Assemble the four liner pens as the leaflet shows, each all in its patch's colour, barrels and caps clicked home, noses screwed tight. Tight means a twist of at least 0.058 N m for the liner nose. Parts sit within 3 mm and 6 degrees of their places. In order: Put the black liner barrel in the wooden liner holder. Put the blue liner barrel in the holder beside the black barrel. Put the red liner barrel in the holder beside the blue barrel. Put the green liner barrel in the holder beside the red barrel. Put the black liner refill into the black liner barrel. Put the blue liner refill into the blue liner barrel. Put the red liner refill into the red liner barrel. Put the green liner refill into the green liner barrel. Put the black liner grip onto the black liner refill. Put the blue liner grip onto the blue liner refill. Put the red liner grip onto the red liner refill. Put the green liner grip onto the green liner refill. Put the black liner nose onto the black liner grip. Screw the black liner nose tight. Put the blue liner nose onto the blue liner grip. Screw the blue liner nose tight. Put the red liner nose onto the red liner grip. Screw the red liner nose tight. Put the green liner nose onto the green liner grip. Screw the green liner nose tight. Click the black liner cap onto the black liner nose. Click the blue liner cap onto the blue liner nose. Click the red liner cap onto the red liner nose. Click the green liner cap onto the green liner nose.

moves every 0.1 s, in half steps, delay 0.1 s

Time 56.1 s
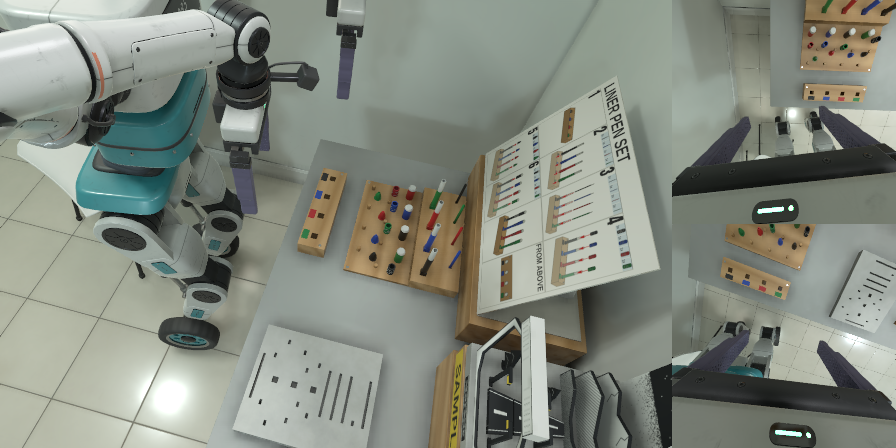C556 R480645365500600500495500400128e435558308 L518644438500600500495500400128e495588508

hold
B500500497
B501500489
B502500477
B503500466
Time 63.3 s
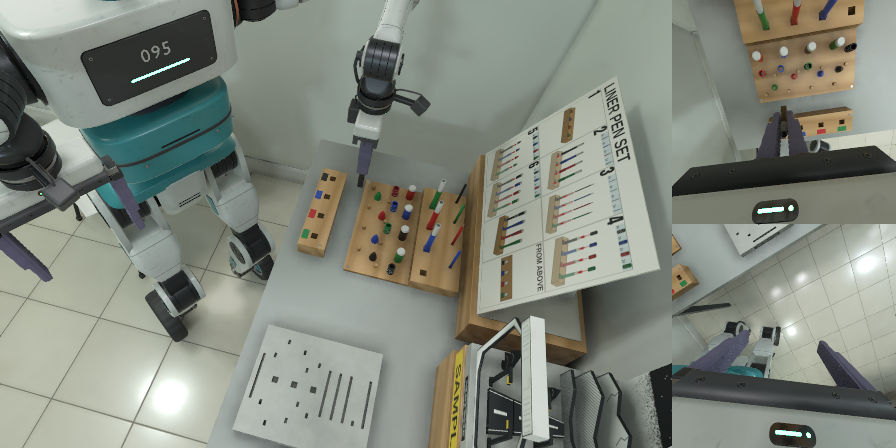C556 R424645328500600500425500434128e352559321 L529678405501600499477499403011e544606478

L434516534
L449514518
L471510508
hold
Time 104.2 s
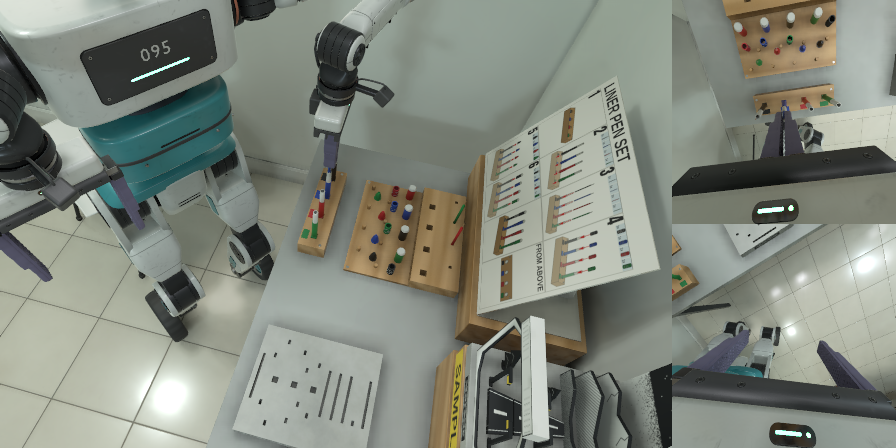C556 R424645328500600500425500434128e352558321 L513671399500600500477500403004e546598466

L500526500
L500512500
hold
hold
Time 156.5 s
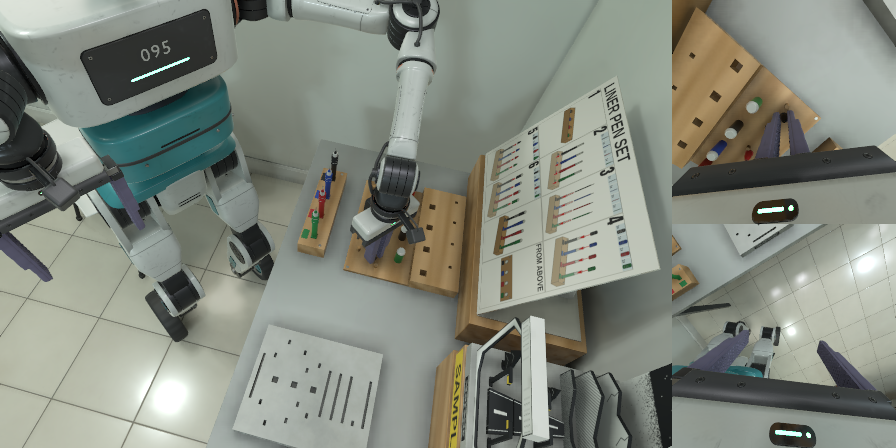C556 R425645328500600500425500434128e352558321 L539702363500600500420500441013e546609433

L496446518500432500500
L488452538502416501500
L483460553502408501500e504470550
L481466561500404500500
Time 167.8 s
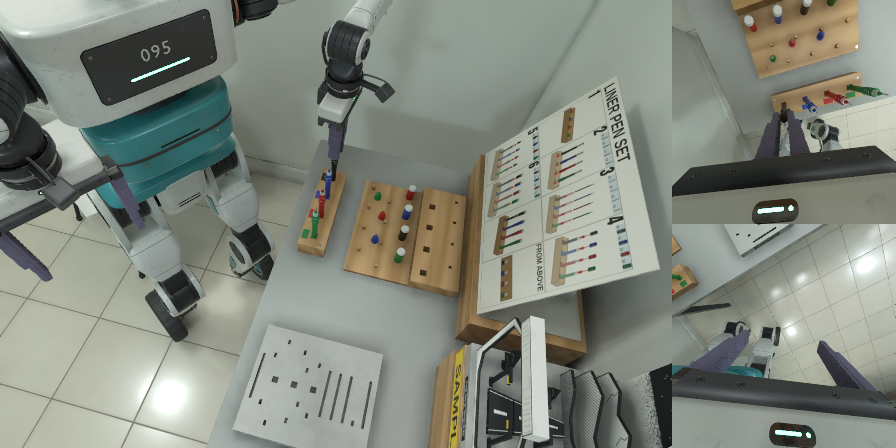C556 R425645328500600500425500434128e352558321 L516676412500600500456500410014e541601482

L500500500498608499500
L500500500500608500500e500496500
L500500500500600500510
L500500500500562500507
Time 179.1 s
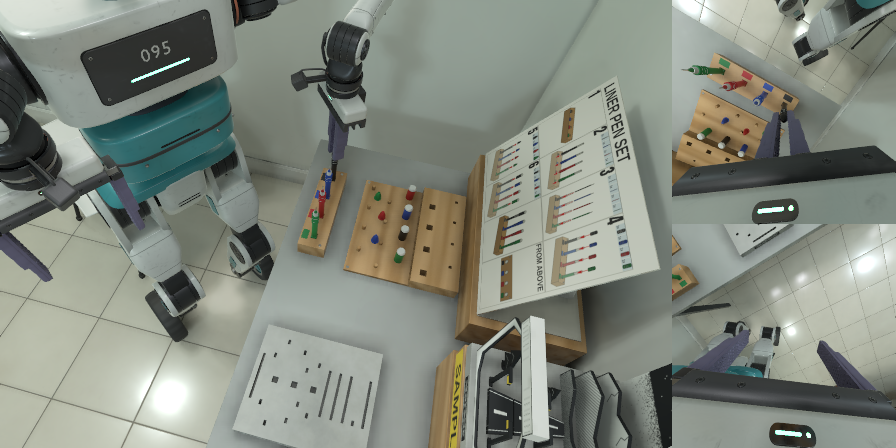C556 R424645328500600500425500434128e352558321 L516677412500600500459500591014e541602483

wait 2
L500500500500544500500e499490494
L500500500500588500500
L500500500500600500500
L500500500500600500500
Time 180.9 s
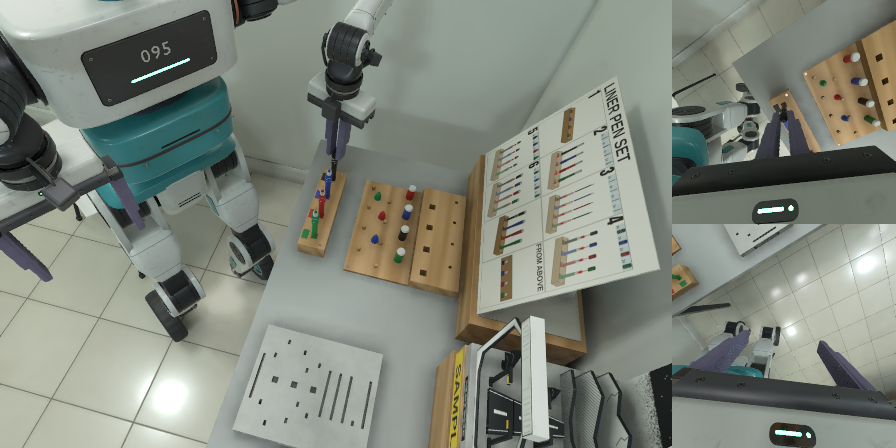C556 R424645328500600500425500434128e352559321 L516677412500600500577500436014e541601482

L500500500500600500500
L501500498500600500500e500492500
L501500498500602500500
L500500500500602500500
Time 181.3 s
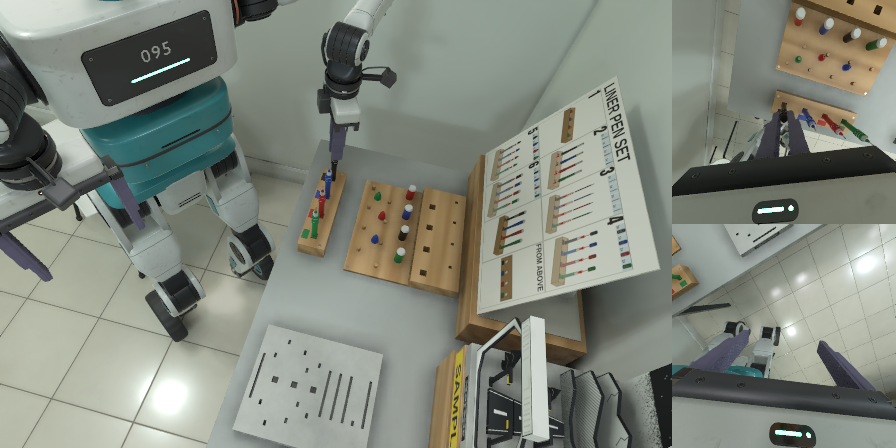C556 R425645328500600500425500434128e352559321 L516677412500600500510500400014e541601482

L500500500498602499500
L500500500498600499500
L500500500500588500500
L500500500500576500500e499494497
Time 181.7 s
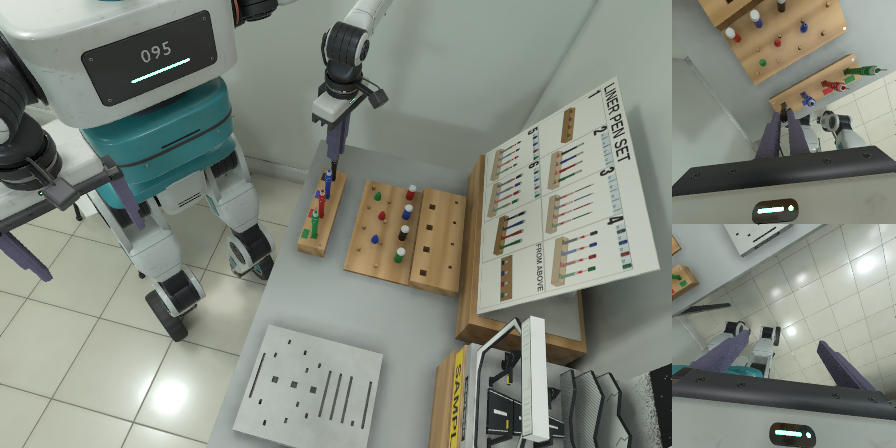C556 R424645328500600500425500434128e352559321 L516677412500600500437500423014e541602483

L500500500500562500500
L500500500500548500500
L500500500500526500500
L500500500500508500500
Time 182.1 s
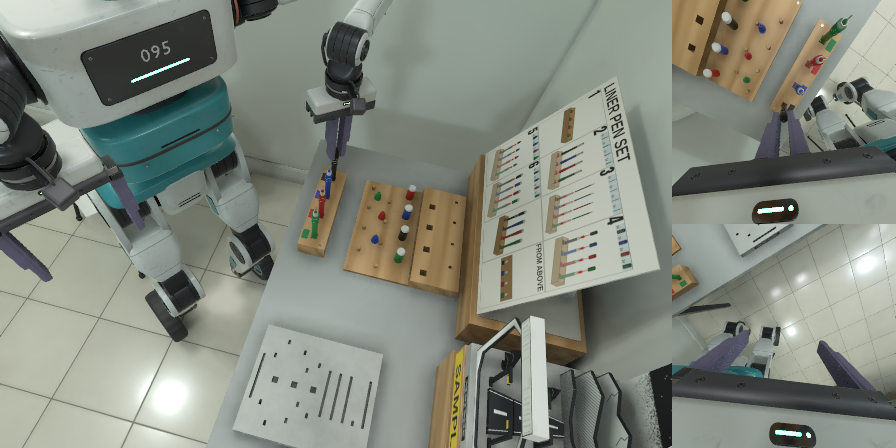C556 R424645328500600500425500434128e352558321 L516677412500600500408500461014e541602483

hold
L500500500500502500500
hold
L500500500500502500510
L500500500500500500508
hold
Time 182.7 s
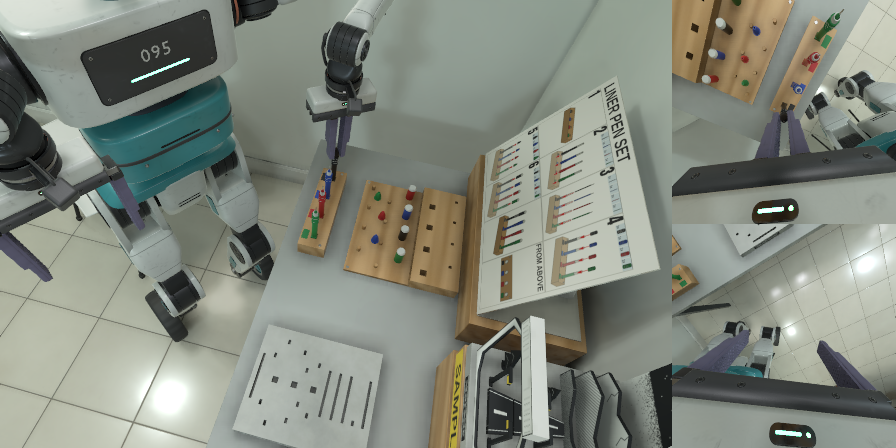C556 R424645328500600500425500434128e352558321 L516677412500600500407500464014e541602483

hold
hold
hold
hold
hold
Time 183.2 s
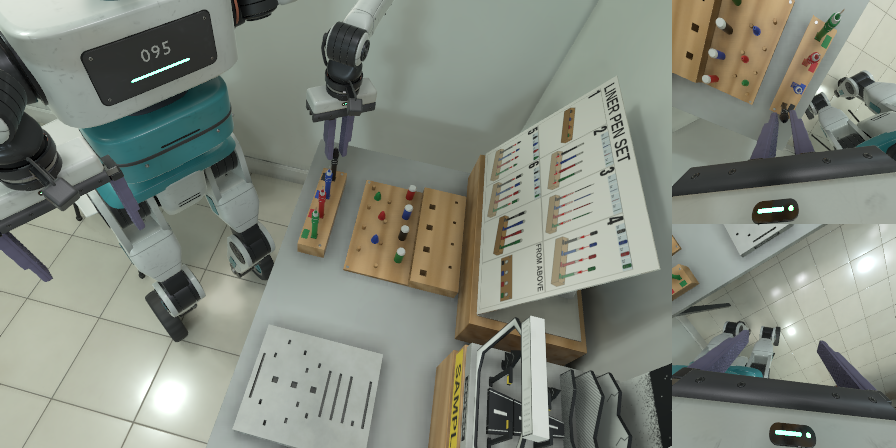C556 R424645328500600500425500434128e352558321 L516677412500600500407500464022e541602483

L500478500500488500500
L506458499500474500500
L535464489500468500500
L563482475500468500500
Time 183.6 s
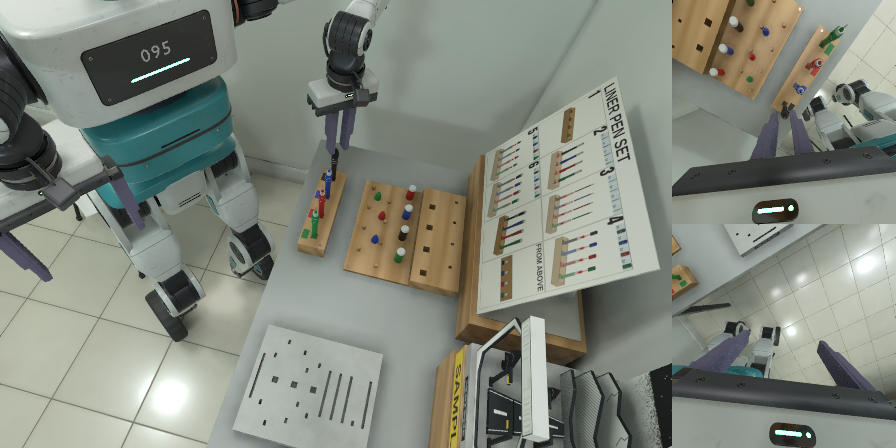C556 R424645328500600500425500434128e352558321 L517671412500600500412500452022e541601483

L563510452500470500500
L551536430500470500500e523482429
L542546418501470498500
L539548416501470498500
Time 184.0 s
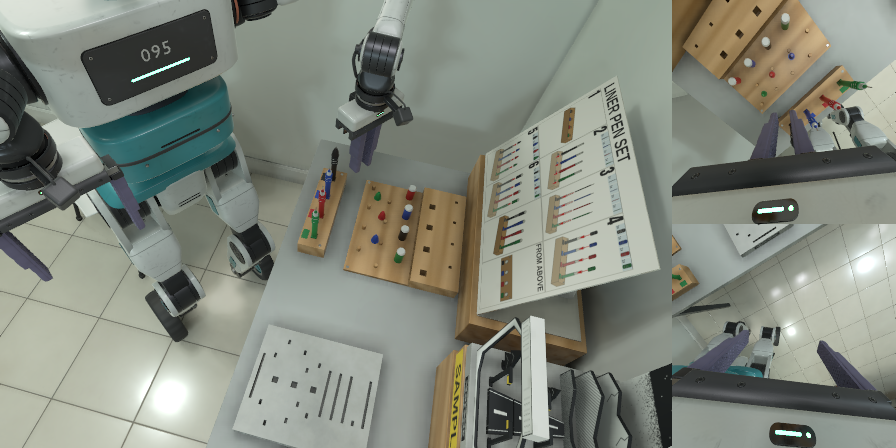C556 R425645328500600500425500434128e352558321 L530675400499600500426500433022e544598475

L534550415498468499500
L534552415497468498500
L530554422498472499500
L525556433498476499500e501516430
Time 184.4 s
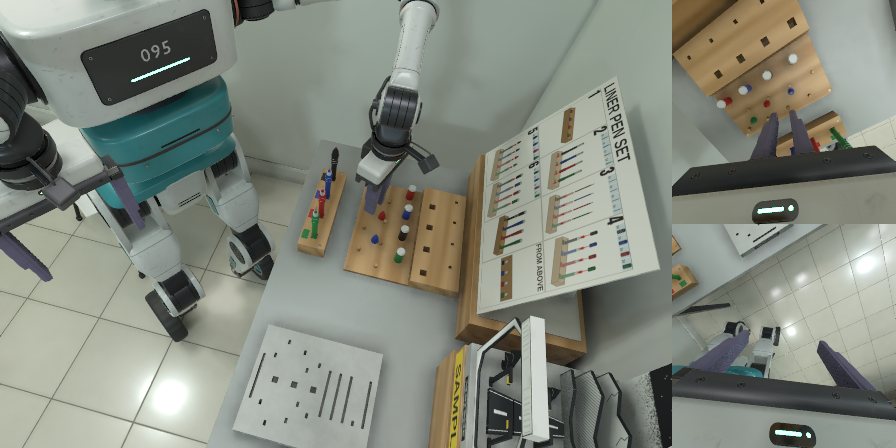C556 R424645328500600500425500434128e352558321 L538686381499600501445500417022e547599455

L516554460497484498500e499516452
L506546487
L501528498
hold
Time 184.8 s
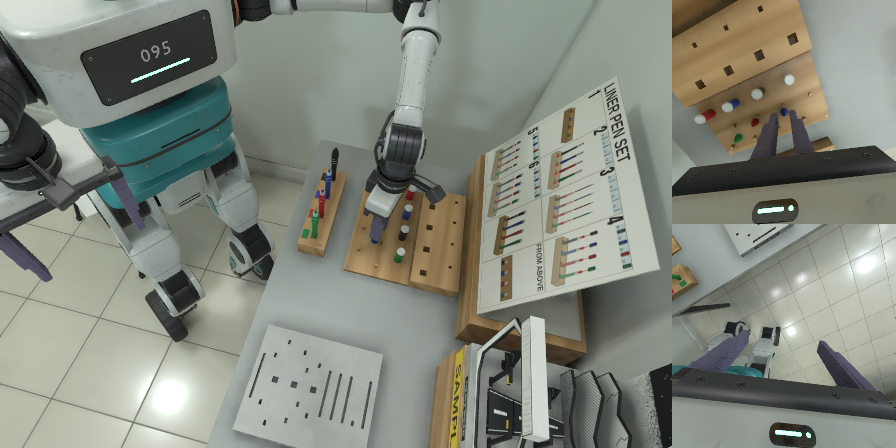C556 R425645328500600500425500434128e352558321 L541697374500600500453500412022e548603444

hold
hold
L499514502
L499528502
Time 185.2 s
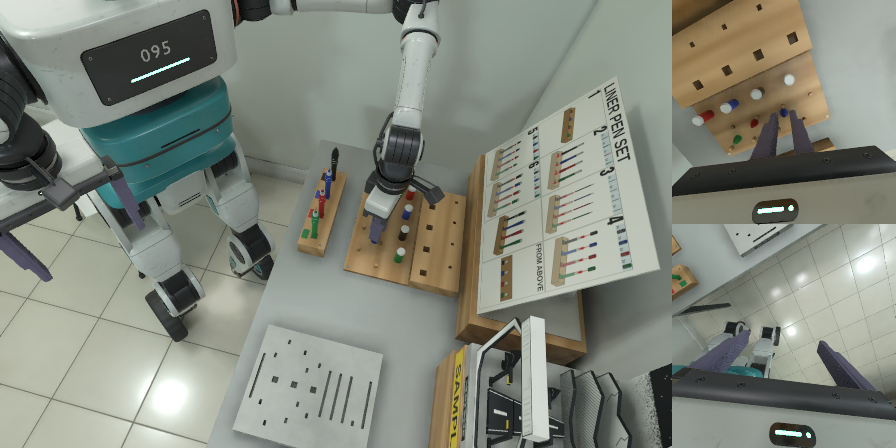C556 R424645328500600500425500434128e352558321 L541698374500600499453500412022e548603444

L499532502
L499526502
L500514500
L500506500
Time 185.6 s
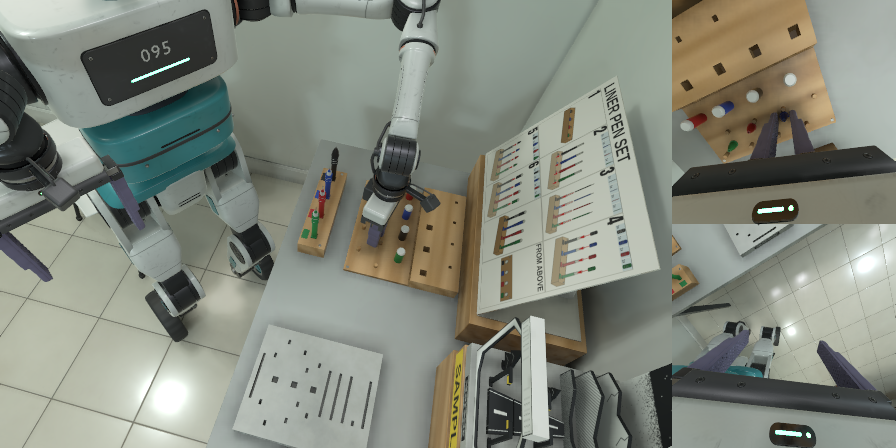C556 R425645328500600500425500434128e352558321 L540704375500600500453500412022e548606443

hold
L500500500500500500478
hold
hold
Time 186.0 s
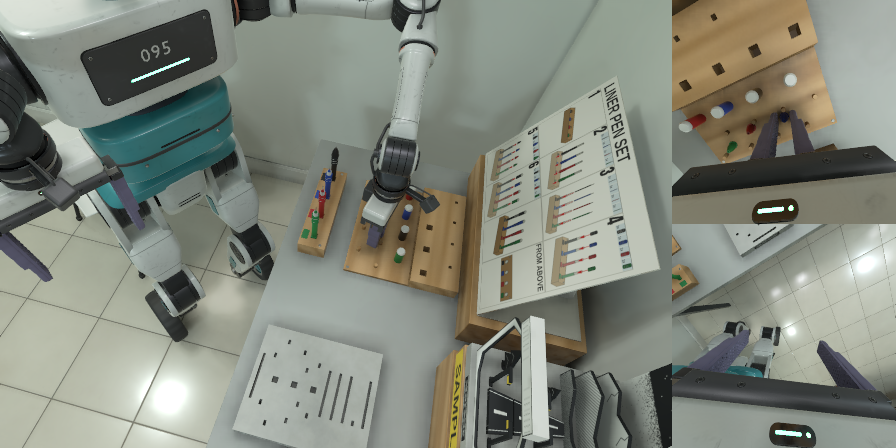C556 R424645328500600500425500434128e352558321 L540704374500600500453500412022e548606443

hold
hold
hold
L500478500
L500458500500496500500
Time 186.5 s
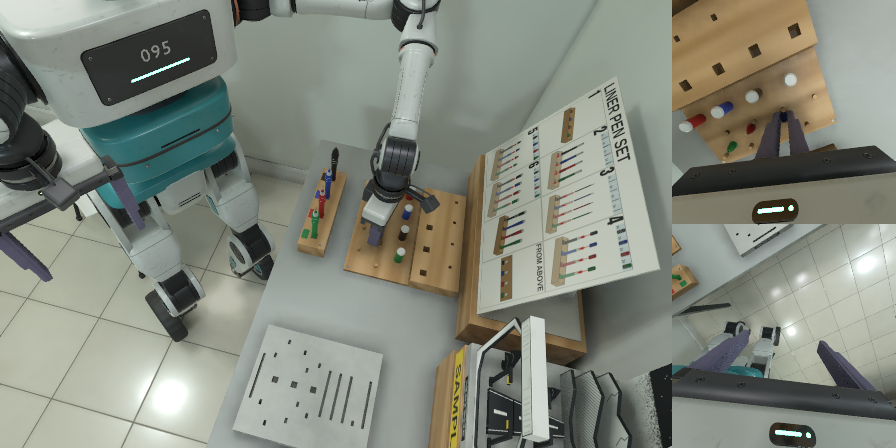C556 R425645328500600500425500434128e352558321 L540704375500600500453500412013e548606443

L498450503502470501500
L493448507502440501500
L482450517500422500500e498470522
L475454529500414500500
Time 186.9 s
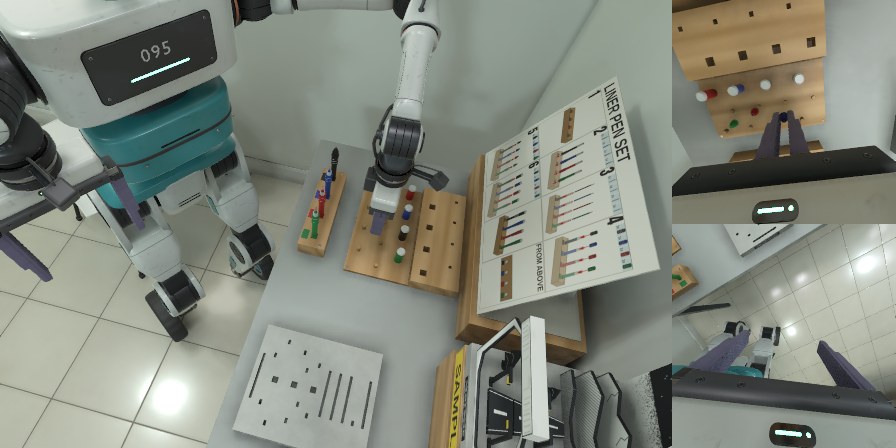C556 R425645328500600500425500434128e352558321 L539692376500600500482500402013e548602446

L470456536500410500500
L468456536502408501500
L466458535501408503500
L466458535501408503500e495482535
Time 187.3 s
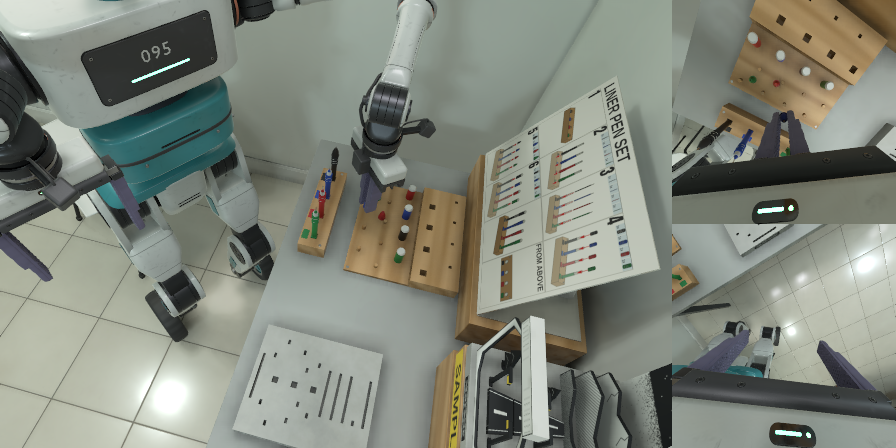C556 R425645328500600500425500434128e352559321 L532682383500600500550499413013e547597454

L467458538502408501500e493478533
L467458538502408501500e491480532
L465460537502408501500e493486531
L463464536502408501500e492486528
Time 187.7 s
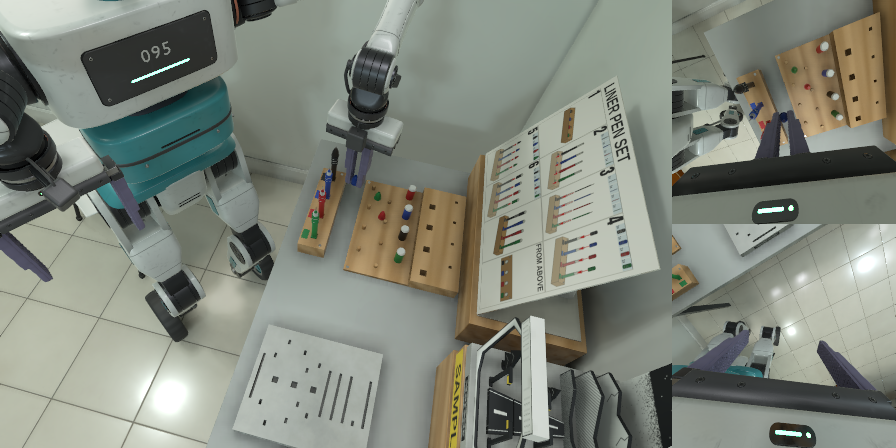C556 R424645328500600500425500434128e352559321 L525673392500600500594500466013e546593462

L459474531500408500500e493488522
L455486526500412500500e495490511
L457496520502436501500
L465502514502462501500
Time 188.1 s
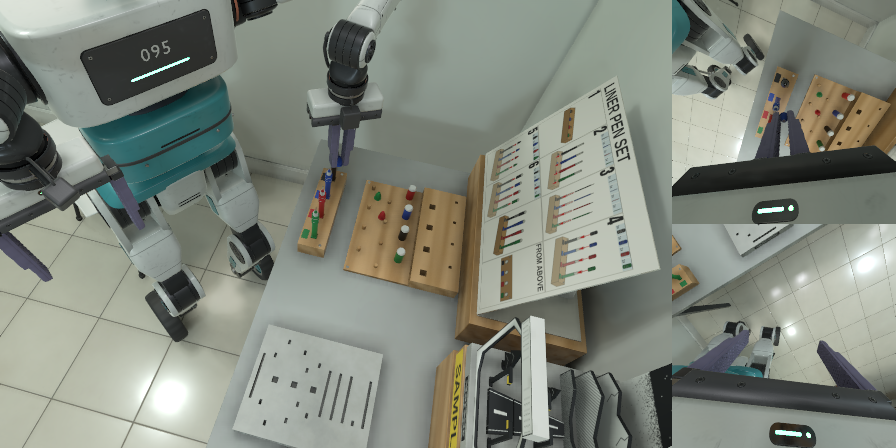C556 R424645328500600500425500434128e352558321 L516668398501600500595500532013e544590467

L480502506
L494500501499496502500
hold
hold
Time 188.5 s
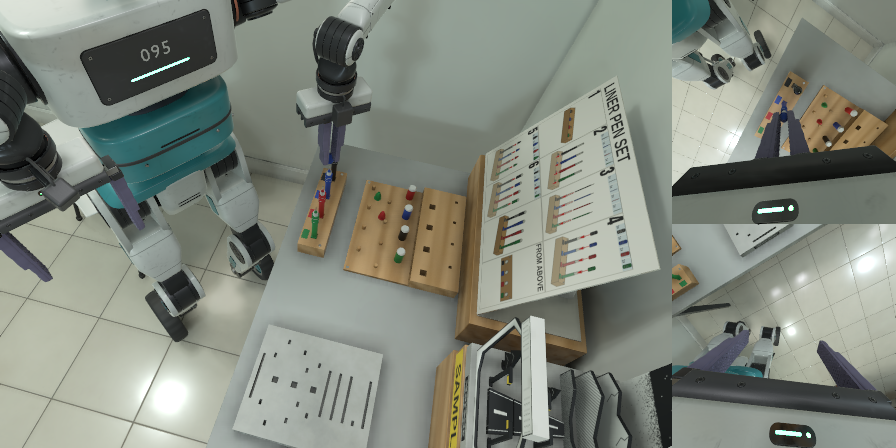C556 R424645328500600500425500434128e352558321 L512668400500600500590500543013e544590467

L503514495
L504528490
L501530494
L501526498
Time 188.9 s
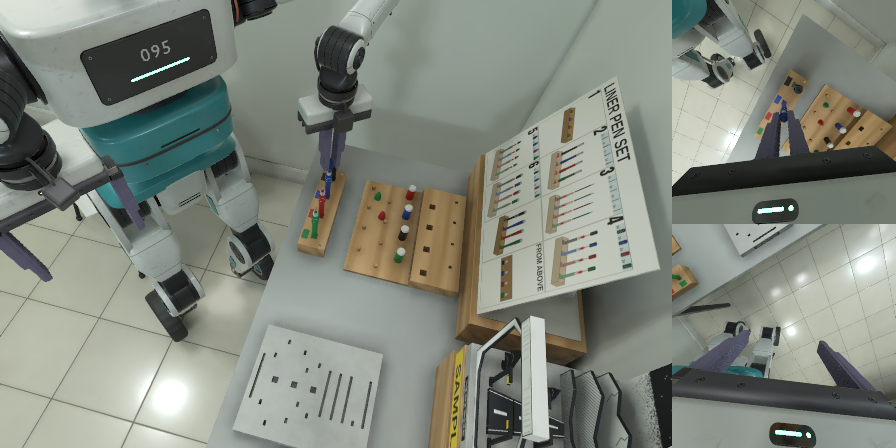C556 R424645328500600500425500434128e352558321 L512672399500600500591500542013e545591466

L500520500
L500514500
hold
hold
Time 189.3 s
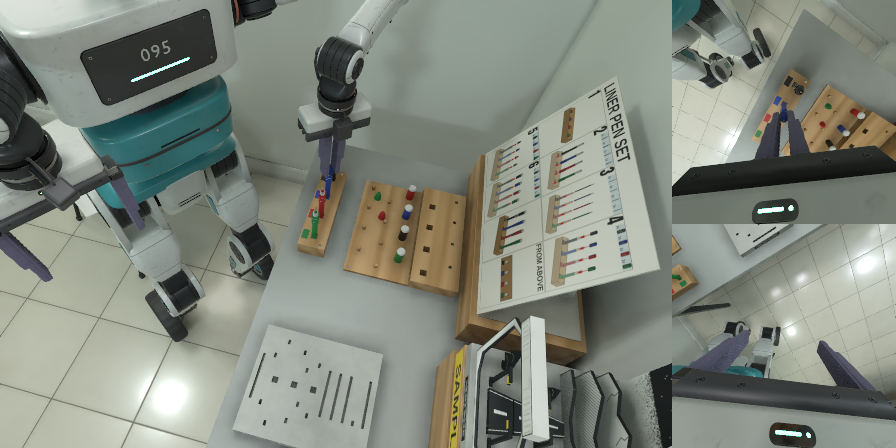C556 R424645328500600500425500434128e352558321 L513676399500600500591500542013e545593465

L500502500500544500500e498494496
L500502500500590500500
L500502500500606500500
L500502500500606500500
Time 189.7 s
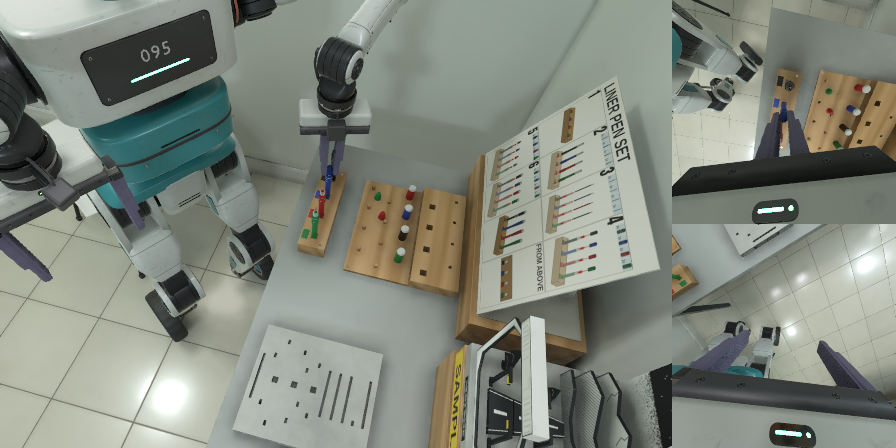C556 R424645328500600500425500434128e352558321 L512676399500600500600500500013e545592464

L500502500500606500500e501504498
L500502500500608500500
L500502500500608500500
L500502500500606500500e500500500
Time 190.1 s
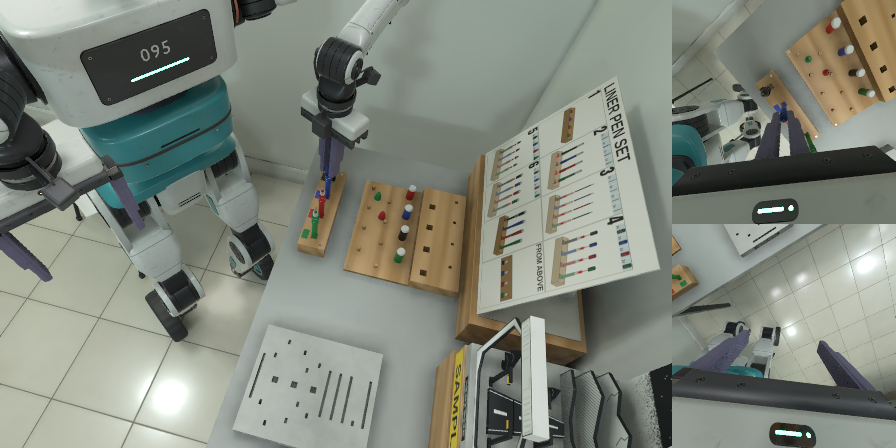C556 R424645328500600500425500434128e352558321 L512676399500600500568500426013e546593464

L500502500500606500500
L500502500500606500500
L502502501500606500500e500502500
L502502501500606500500
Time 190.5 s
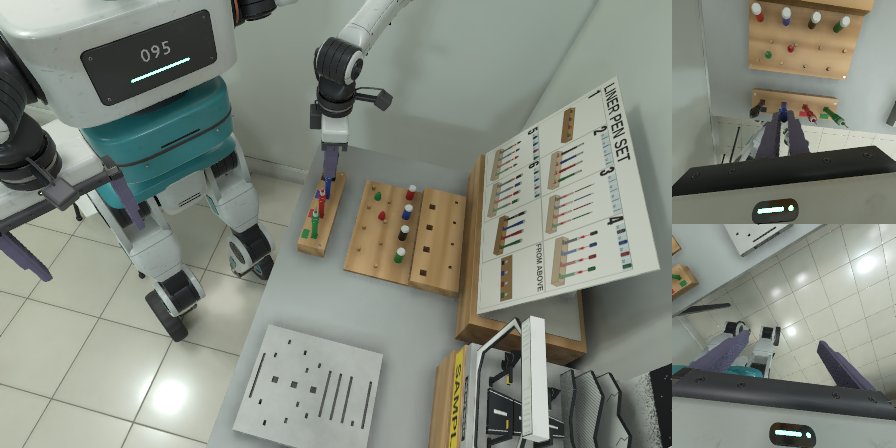C556 R424645328500600500425500434128e352558321 L512676399500600500493500400013e546594464

L500502500500606500500
L500502500500606500500e500500500
L500502500500606500500
L500502500498606499500
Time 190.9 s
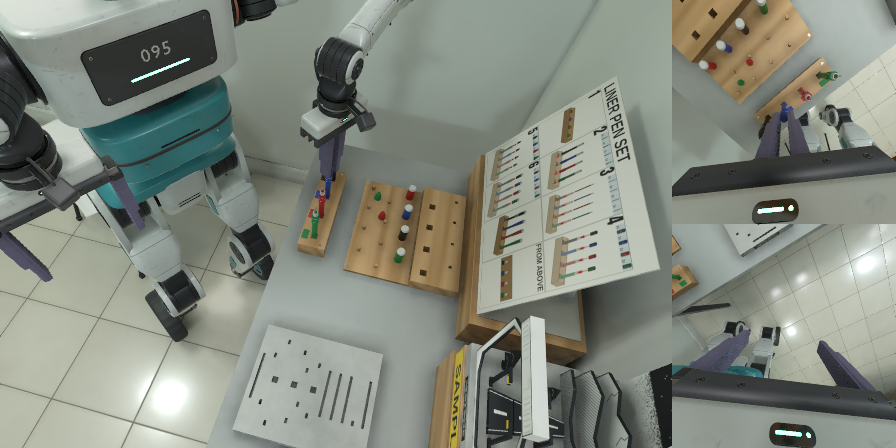C556 R424645328500600500425500434128e352558321 L512676399500600500422500437013e546595465

L500502500500606500500
L501502498500598500510e501500498
L501502498500560500507
L500502500500520500500
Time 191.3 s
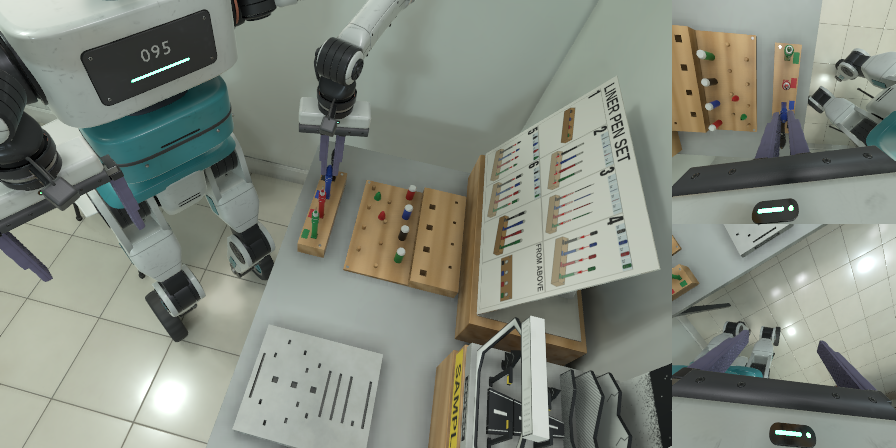C556 R424645328500600500425500434128e352558321 L512676399500600500400500507013e546595465

hold
hold
hold
L500500500498492499500
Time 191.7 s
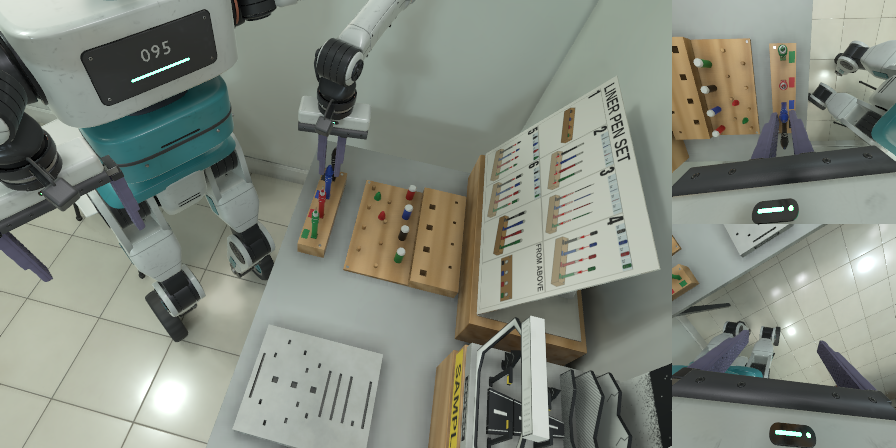C556 R424645328500600500425500434128e352558321 L512676399500600500401500510020e546595465

L500500500500454500500
L500500500500414500500e500498500
L500500500500396500500
L500500500500392500500e498494499
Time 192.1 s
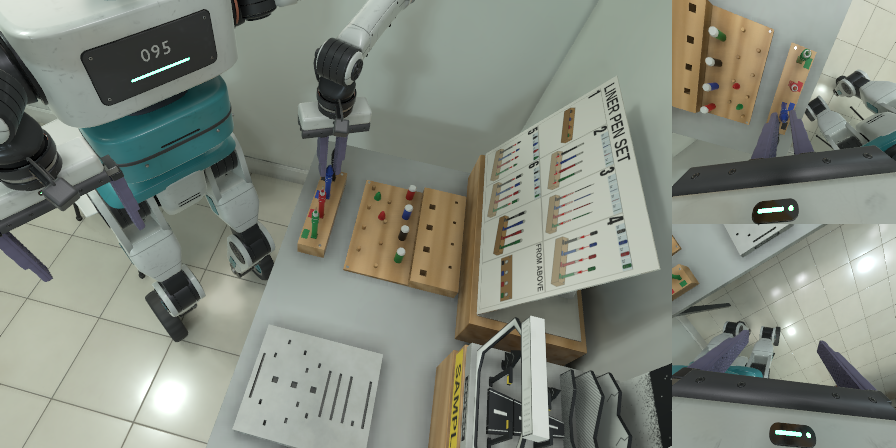C556 R425645328500600500425500434128e352558321 L512676399500600500406500466020e546595465

L500500500500392500500
L501498498500392500500
L500500500500392500500e500494500
L500500500500392500500
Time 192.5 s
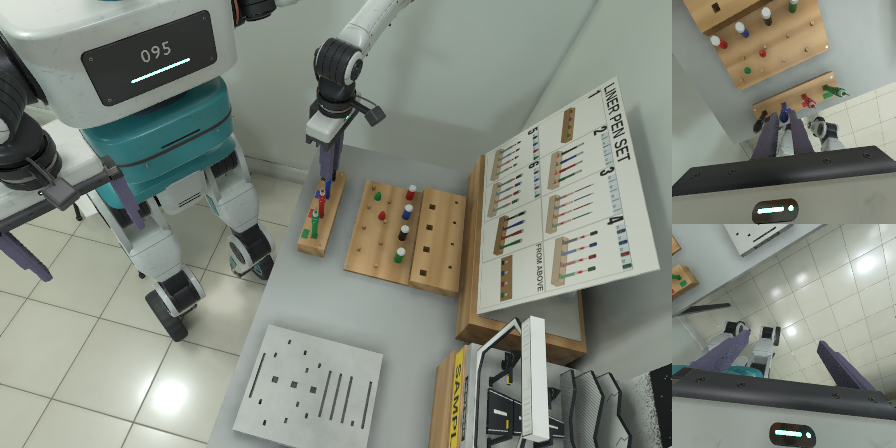C556 R424645328500600500425500434128e352559321 L513676399500600500462500407020e546595464

L500500500500392500500
L500500500500392500500e501496503
L500500500500392500500
L500500500500392500500
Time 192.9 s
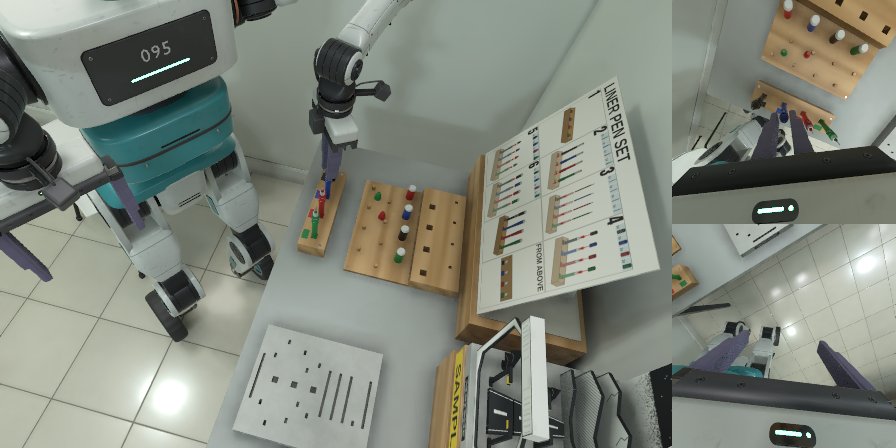C556 R425645328500600500425500434128e352558321 L513676399500600500543500410020e546594464

L500500500500392500500e499494502
L500500500500392500500
L500500500498392499500
L500500500498392499500e499496502
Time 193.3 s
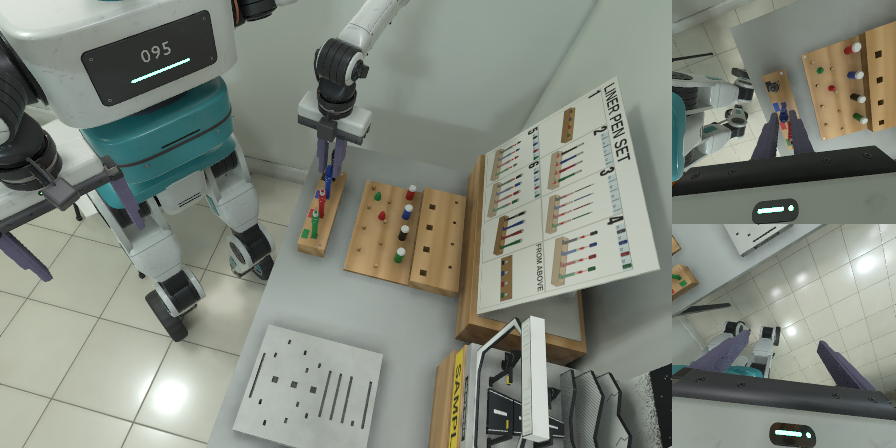C556 R424645328500600500425500434128e352559321 L513676399500600501596500471020e545593464

L500500500500392500500
L500500500500392500500
L500500500500392500500e499494502
L500500500500392500500
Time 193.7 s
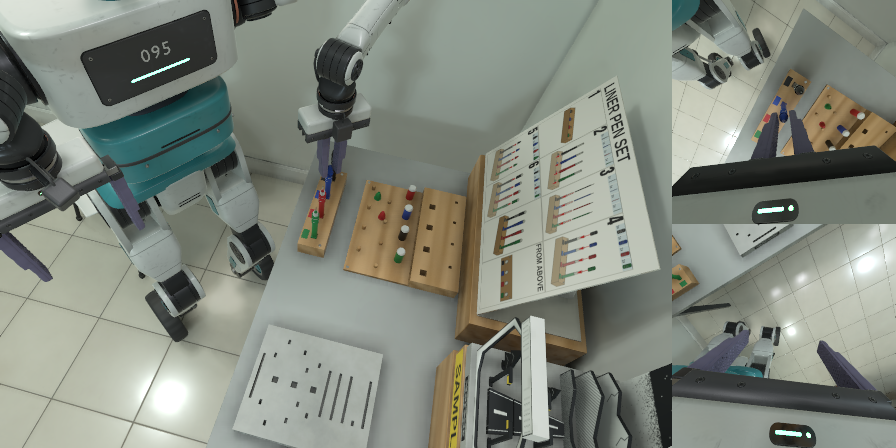C556 R424645328500600500425500434128e352558321 L513676399500600500586500552020e545593464

L500500500500392500500
L500500500500392500500e500496500
L500500500500392500500
L500500500500392500500e498492499
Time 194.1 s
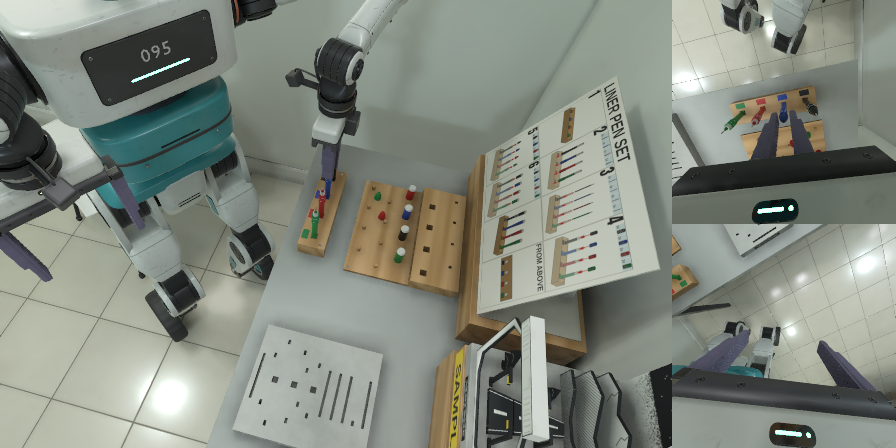C556 R425645328500600500425500434128e352558321 L513676399500600500519500598020e545592464

L500500500500392500500
L500500500500400500500
L500500500500438500500
L500500500500478500500
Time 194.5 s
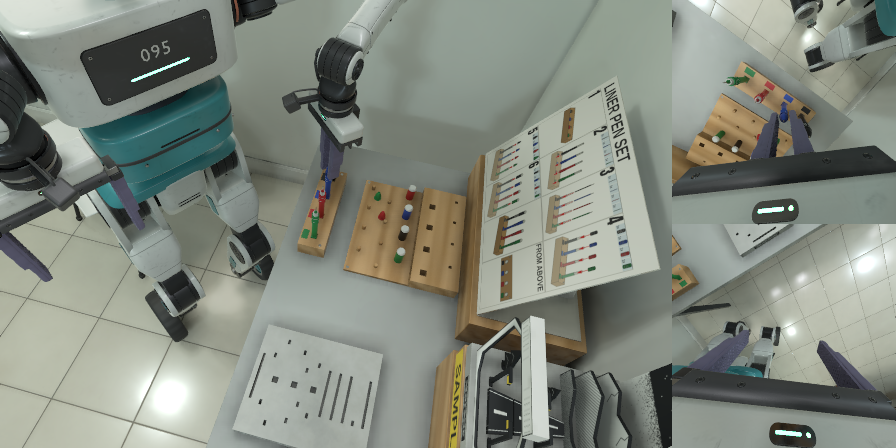C556 R424645328500600500425500434128e352558321 L513676399500600500446500584020e545591464

hold
L500500500500502500479
hold
L500500500500500500500
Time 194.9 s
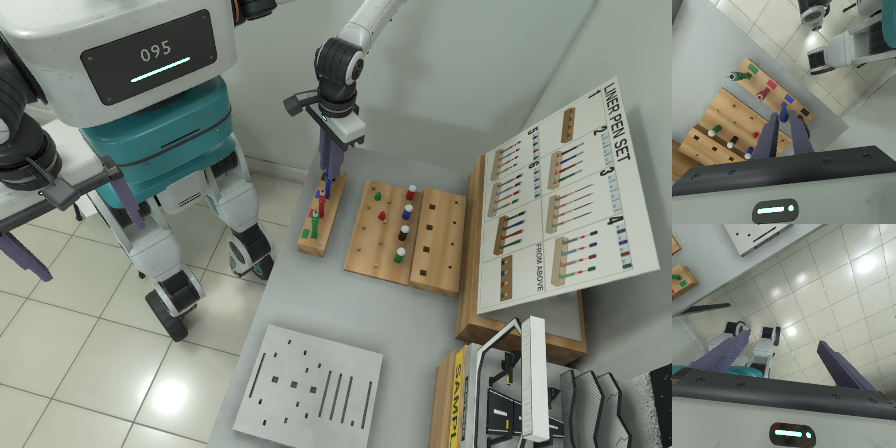C556 R424645328500600500425500434128e352558321 L513676399500600500443500582020e545591464

hold
hold
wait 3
L500500500500546500500e498494499
L500500500500592500500
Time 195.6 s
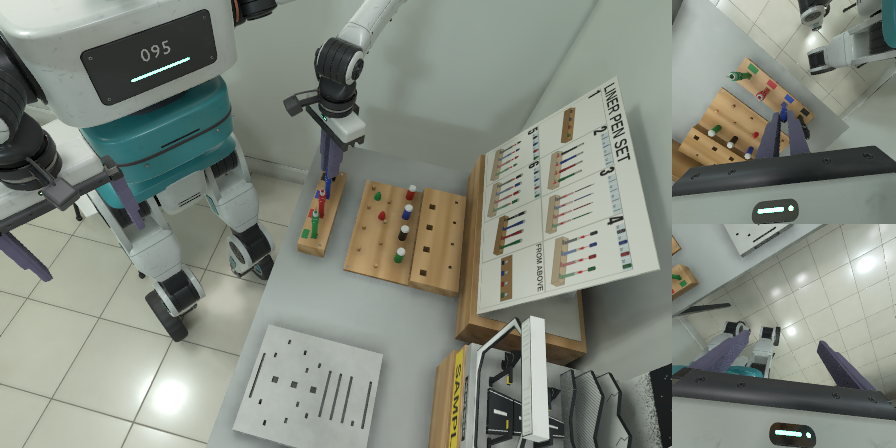C556 R424645328500600500425500434128e352558321 L513676399500600500447500585014e545591464

L500500500500606500500
L500500500500608500500
L500500500500608500500e499498497
L500500500500608500500
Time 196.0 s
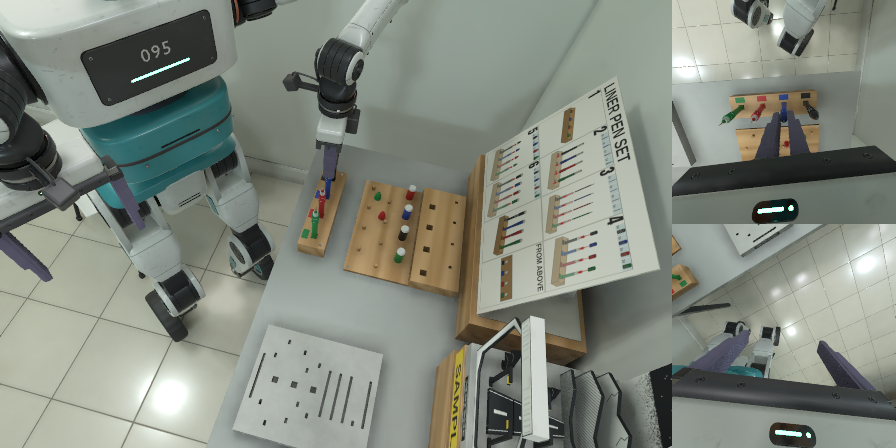C556 R425645328500600500425500434128e352558321 L513676399500600500526500597014e545592464

L500500500500608500500
L500500500500608500500
L500500500500608500500e502502501
L502500501500608500500
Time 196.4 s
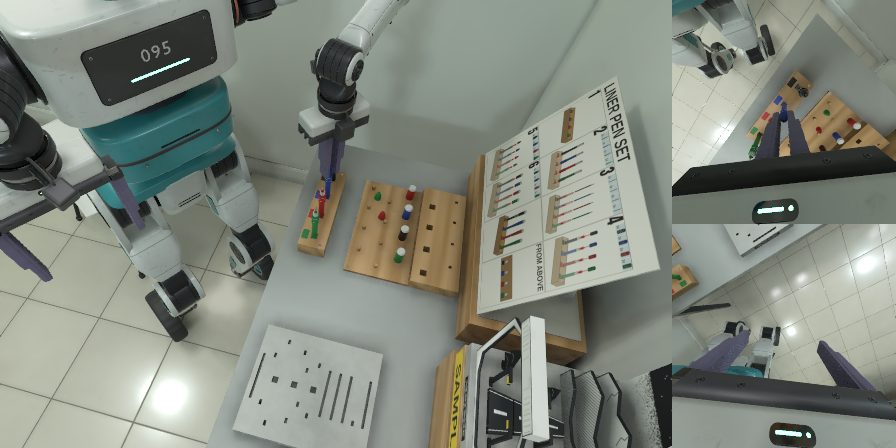C556 R425645328500600500425500434128e352558321 L512676398500600500589500546014e545593464

L502500501498608499500e497498501
L500500500498608499500
L500500500500608500500
L500500500500608500500
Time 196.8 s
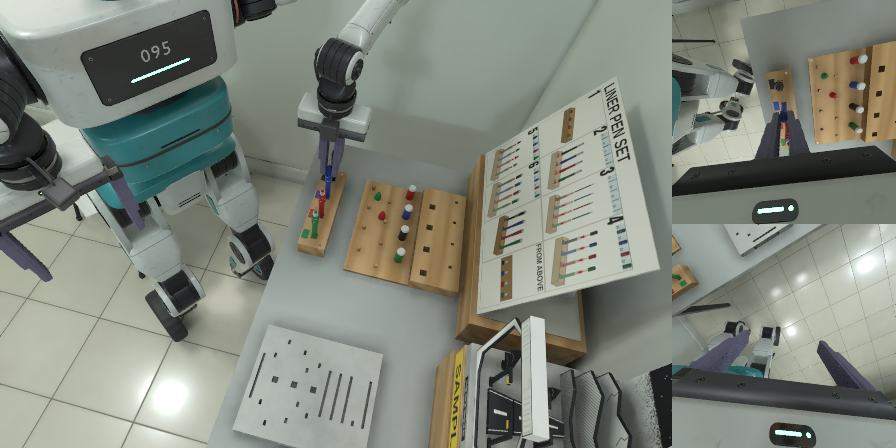C556 R424645328500600500425500434128e352558321 L512676399500600500594500465014e545593465

L500500500500608500500e500498500
L500500500500610500500
L500500500500608500500
L500500500500608500500
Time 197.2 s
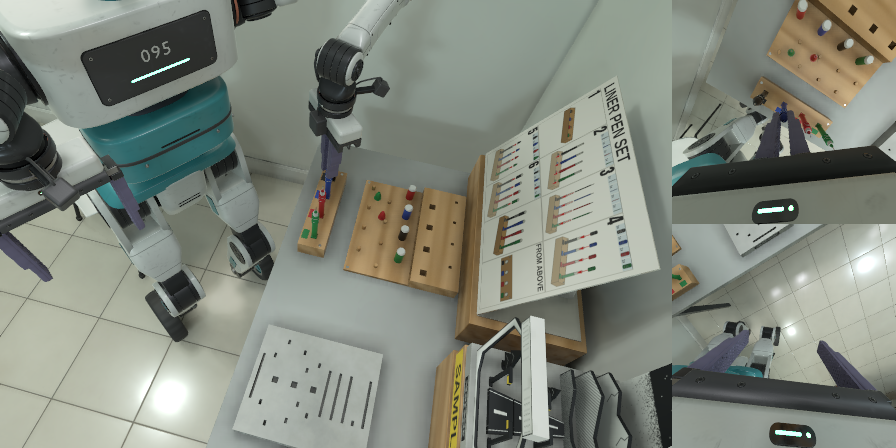C556 R424645328500600500425500434128e352558321 L512676399500600500536500407014e545594464

L500500500498608499500e498498499
L500500500500608500500
L501500498500608500500
L501500498500608500500
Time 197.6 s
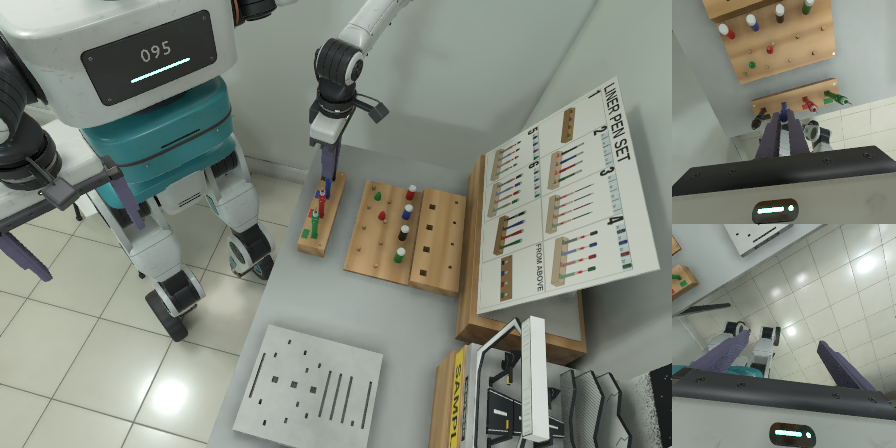C556 R424645328500600500425500434128e352558321 L512676399500600500456500410014e546594465

L500500500500608500500e500498500
L500500500498608499500
L500500500498608499500
L500500500500600500510
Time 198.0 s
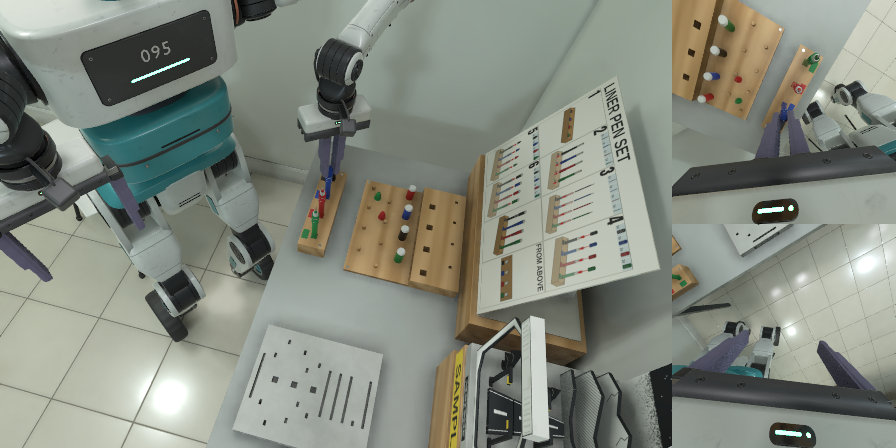C556 R424645328500600500425500434128e352558321 L512676399500600500404500473014e546595465

L500500500500562500507
L500500500500522500500
hold
L500500500500492500500e498490499
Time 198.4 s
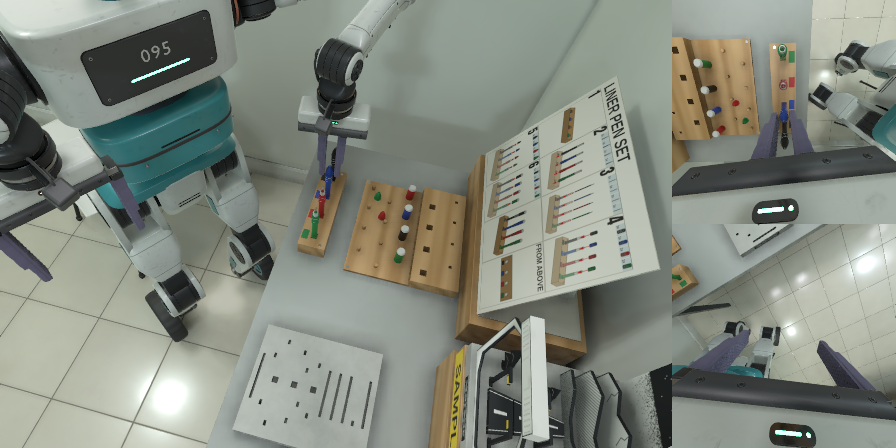C556 R424645328500600500425500434128e352558321 L513676399500600500401500511021e546596465

L500500500500452500500
L500500500500412500500
L500500500500396500500
L500500500500392500500e500496500
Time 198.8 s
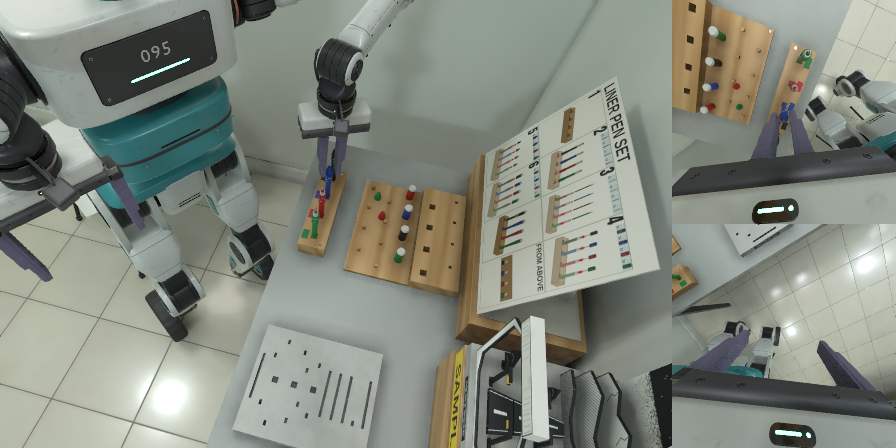C556 R424645328500600500425500434128e352558321 L513676399500600500406500466021e546595465

L500500500500390500500
L500500500500392500500
L500500500500392500500e498492499
L500500500500392500500
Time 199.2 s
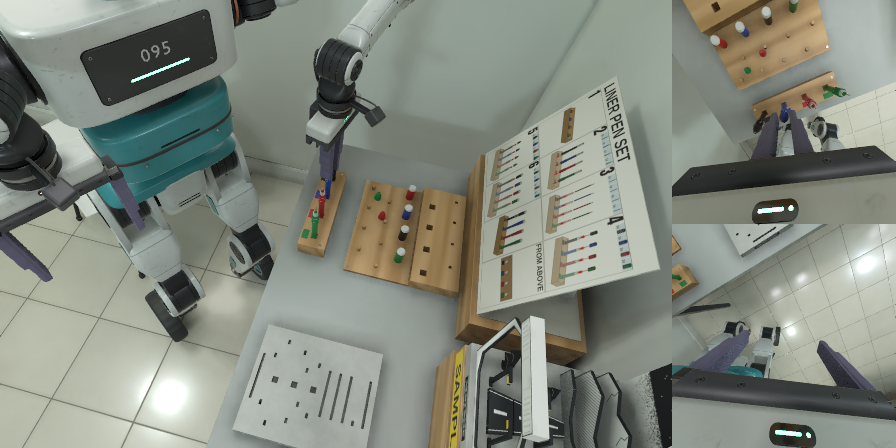C556 R424645328500600500425500434128e352558321 L513676399500600500462500407021e546595465

L500500500500392500500
L500500500500392500500
L500500500500392500500e500494500
L500500500500392500500
